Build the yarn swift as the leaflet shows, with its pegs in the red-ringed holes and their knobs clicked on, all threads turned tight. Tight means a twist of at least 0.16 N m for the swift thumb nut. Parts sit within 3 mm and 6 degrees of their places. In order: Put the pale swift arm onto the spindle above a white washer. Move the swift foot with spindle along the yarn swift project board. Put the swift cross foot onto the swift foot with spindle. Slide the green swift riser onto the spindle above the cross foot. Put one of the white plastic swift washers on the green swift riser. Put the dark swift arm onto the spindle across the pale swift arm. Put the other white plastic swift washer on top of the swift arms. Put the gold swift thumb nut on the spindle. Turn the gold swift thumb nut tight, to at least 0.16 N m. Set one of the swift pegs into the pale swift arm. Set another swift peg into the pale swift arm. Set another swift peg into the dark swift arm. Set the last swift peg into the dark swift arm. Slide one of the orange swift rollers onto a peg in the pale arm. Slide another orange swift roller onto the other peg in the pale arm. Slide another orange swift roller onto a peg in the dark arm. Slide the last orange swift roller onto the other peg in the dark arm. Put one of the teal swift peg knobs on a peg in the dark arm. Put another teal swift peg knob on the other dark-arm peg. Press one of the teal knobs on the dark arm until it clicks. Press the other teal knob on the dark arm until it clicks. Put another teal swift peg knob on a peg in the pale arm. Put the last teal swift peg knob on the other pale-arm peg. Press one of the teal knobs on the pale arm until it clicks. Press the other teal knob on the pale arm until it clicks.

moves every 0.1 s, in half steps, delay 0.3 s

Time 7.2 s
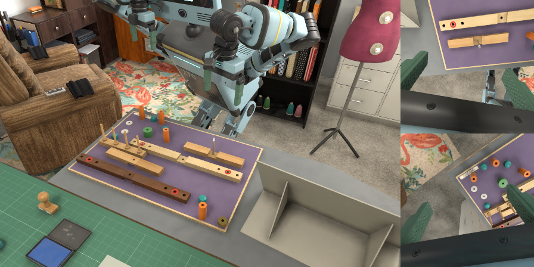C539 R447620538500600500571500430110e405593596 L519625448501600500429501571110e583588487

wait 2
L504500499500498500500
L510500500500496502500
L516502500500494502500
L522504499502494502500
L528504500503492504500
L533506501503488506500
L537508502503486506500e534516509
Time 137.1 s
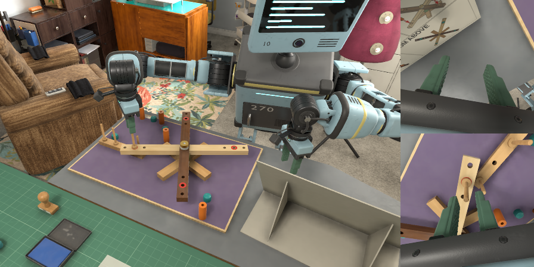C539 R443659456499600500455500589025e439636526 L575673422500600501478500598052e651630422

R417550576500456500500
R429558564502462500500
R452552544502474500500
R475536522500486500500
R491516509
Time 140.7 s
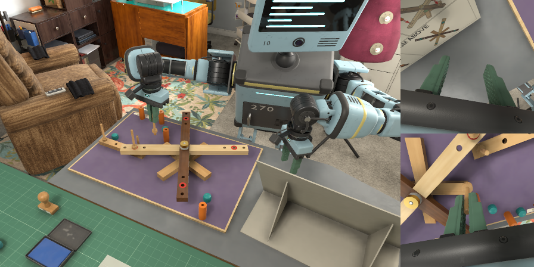C539 R469661467498600500413498549007e439636530 L575673422500600501478499598052e651630422

R636484475502484498500e534440404
R636486475500484498500e546440402
R638490477500486498500e555442400
R638496477500486498500e565448399
R630502476499486496500e574458404
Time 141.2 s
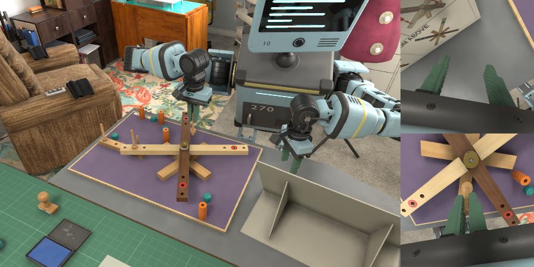C539 R504656461498600500407498536007e447622506 L575673422500600501478499598052e651630422

R606512482499488496500e565472423
R573520487500492498500e547486448
R537516492
hold
R502500500
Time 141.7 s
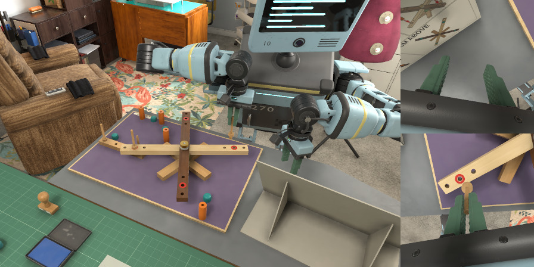C539 R535658455499600500403499525007e463612484 L575673422500600501478499598052e651630422

hold
hold
R496512499
R491522497
R493528497
R498528498
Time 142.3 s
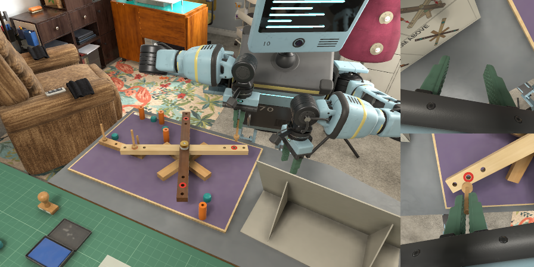C539 R535659455499600500403499525007e464612483 L575673422500600500478500598052e651630422

R502526500
R502520500
R500512500
R496508501
R498508500
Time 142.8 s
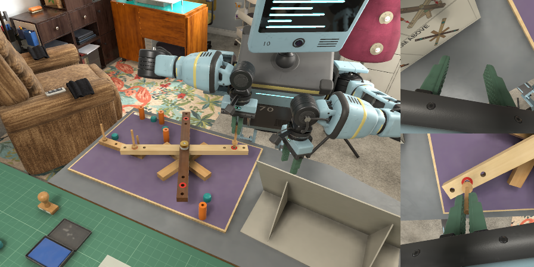C539 R534666455499600500403499525007e463616482 L575673422500600500478500598052e651630422

R502510500
R502512500
R500512500
hold
hold
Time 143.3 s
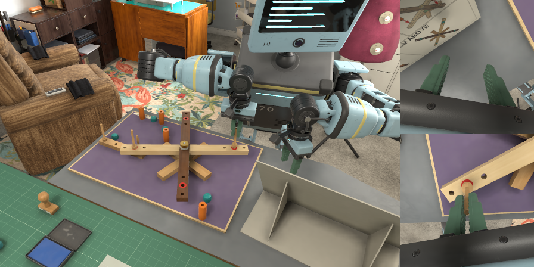C539 R534668455499600500403499525007e463617481 L575673422500600500478500598052e651630422

R500500500
hold
R500500500500500500518
hold
hold
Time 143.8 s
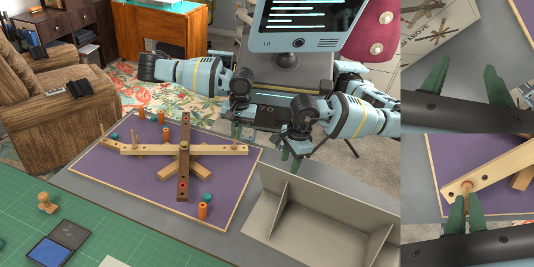C539 R534670455499600500403499525007e462617481 L575673422500600500478500598052e651630422

hold
R500496500 L500498500
R500476500 L500480500
R498452498 L500464500
R493440495 L500472500
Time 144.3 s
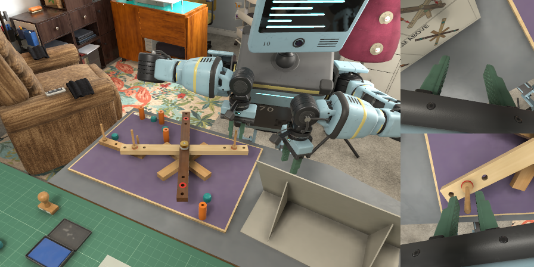C539 R534669455499600500403499525025e462617481 L575673422500600501478500598052e651630422

R479446485e497480517
R452476463e483504519
R427508445e471526521
R413534436
R415548436 L498498500498500500500
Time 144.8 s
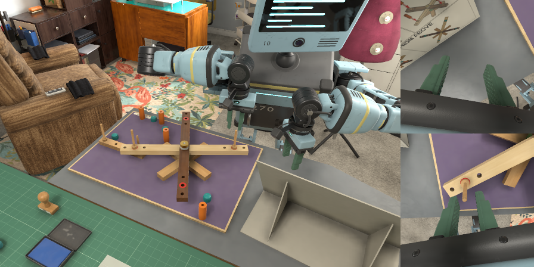C539 R529657451499600500403500525025e461614485 L575668422500600500478500598052e650628422

R436552451
R459546470
R482526487
R495510497
hold
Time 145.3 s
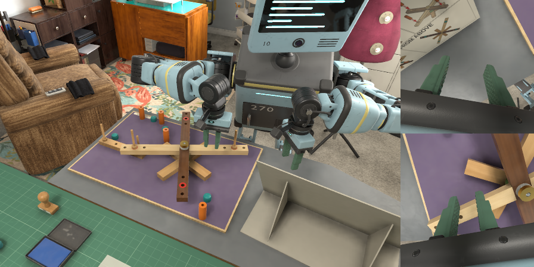C539 R510669437500600500403500525025e454624488 L575668422500600500478500598052e650628422

R500500500
L500502500
R500502500 L500504500
Re498490502 Le502490502
R500502500e498482502 Le503484504
Re499478504 Le504480501
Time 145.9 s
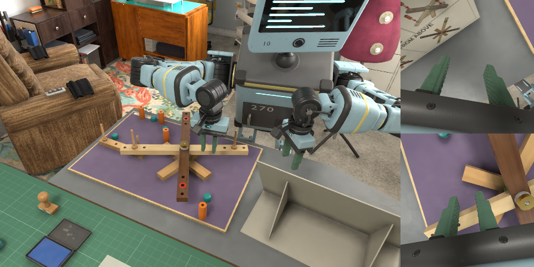C539 R510670437500600500403500525025e454625488 L575668422500600500478500598052e650628422

Re498480502 L502504500502500500500e502482502
R500502500e501476504 Le504478501
Re500476502 L500502500e502480502
Re500478502 Le501482504
R500496500 L500496500
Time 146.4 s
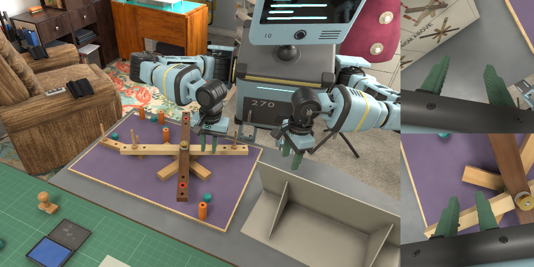C539 R510670437500600500403500525025e454619489 L575668422500600500478500598052e651622423

R500500500e500484502 L500500500e500488502
Re500490502 Le500492502
hold
hold
R500498500
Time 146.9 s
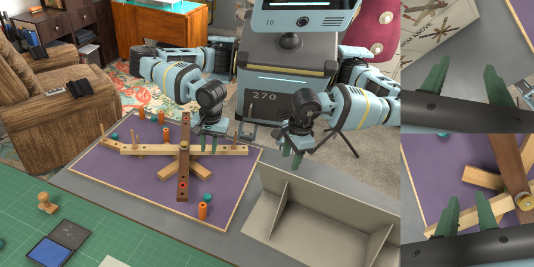C539 R510670437500600500403500525025e454614489 L575668422500600500478500598052e651618424

hold
hold
B500499499
B499496496
B499491491
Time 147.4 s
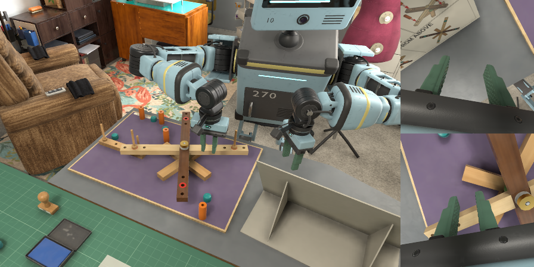C539 R510670437500600500403500525025e454615489 L575668422500600500478500598052e651619424

B498485485
B497480480
B497476476
B496473473
B496470470
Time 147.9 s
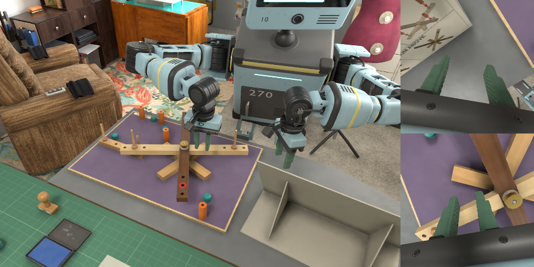C539 R501670442499600500404499529025e447614497 L565668424500600500482500598052e641619423

B495468467
B495465465
B494464463
B494463463
B494463462
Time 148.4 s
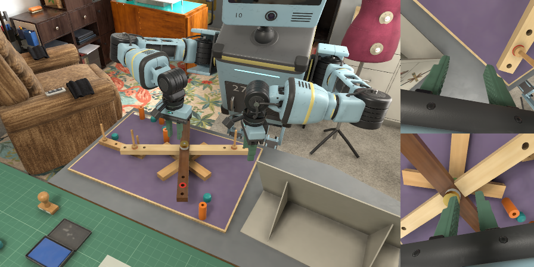C539 R472670462500600500409500542025e428615520 L533668436500600500495500600052e612619424

B494463463
B494464464
B495466466
B496469468
B496472471
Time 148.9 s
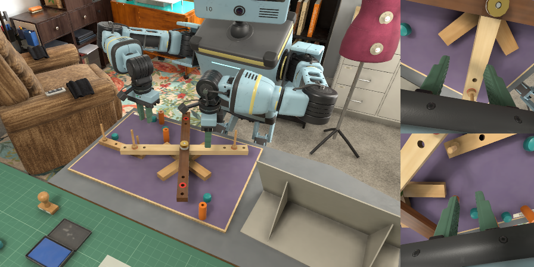C539 R447670484500600500415500553025e409615551 L504668451500600500507500600052e579619430

B496475475
B497479479
B498484484
B498489488
B499494493
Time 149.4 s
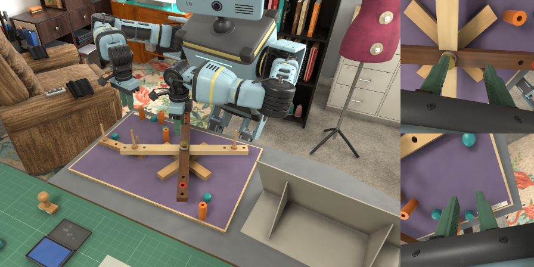C539 R429670505500600500421500561025e398615575 L482668466500600500518500598052e554618438

hold
hold
hold
hold
hold
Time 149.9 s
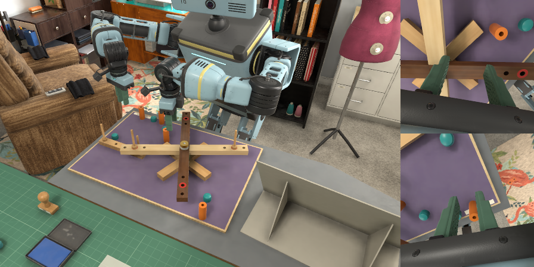C539 R425670509500600500422500563025e396615580 L478668469500600500520500598052e549618439

L490498500500514500470
L475498496500530500500
L459498494500550500500
L444496492500568500500
L434496492498580500500e443502527
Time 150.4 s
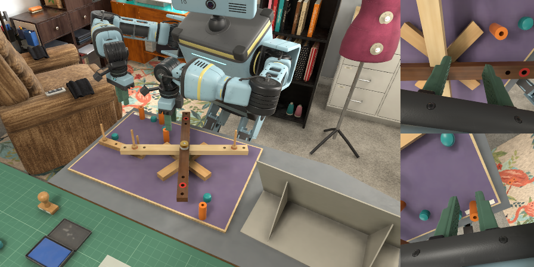C539 R425670509500600500422500563025e396614580 L475668468500600501534499594026e547619440

L432498492498586502500e444502529
L430500491500588502500e442502533
L432504490500588500500
L432504490498584502500
L438512493498576502500
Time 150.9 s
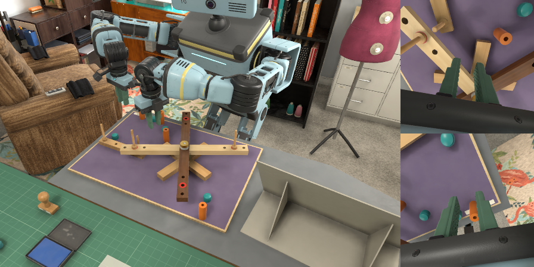C539 R425670509500600500422500563025e396614580 L459667466501600501586499551022e533620447

L454516493498558502500
L471520496498538502500
L487514496498518502500
hold
L500500500500500500500
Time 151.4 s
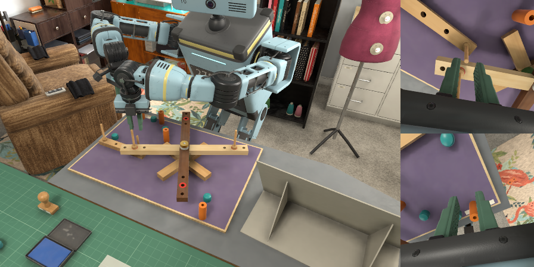C539 R425670509500600500422500563025e396614580 L445670464500600500600500493022e521624456

L500500500
hold
L500502500
L504516497
L509532495
L509544495e510516488
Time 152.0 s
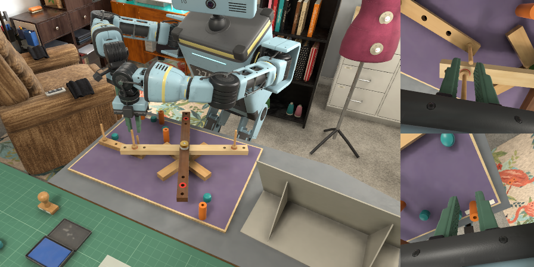C539 R425670509500600500422500563025e396614580 L444671464500600500600500491022e520624456

L506546497
L502538500
L500528500
L500518500
L500506500
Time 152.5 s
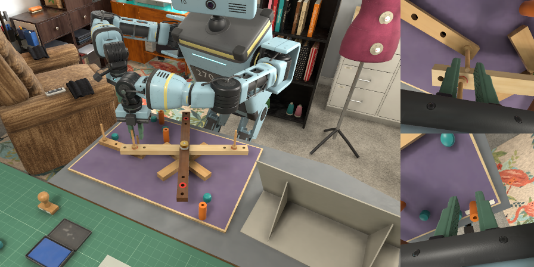C539 R425670509500600500422500563025e396615580 L446681463500600500600500491022e522629454

hold
hold
L500500500500500500479
hold
hold
hold
